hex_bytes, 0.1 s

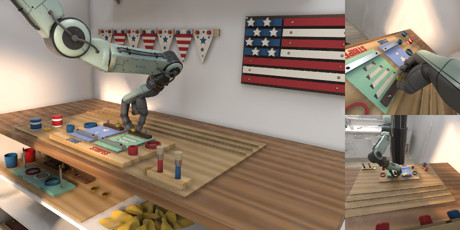R -131 315 1075, -3 100 1, -88 -3 48, 18, tips 19 37 148, 31 74 150, 8 75 150, -13 49 73. Base. Camera 380, 0 24 97, 100 -2 0

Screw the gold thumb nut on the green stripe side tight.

80B8038068057DF9CCF96800800800800800800800800800800800800800800800
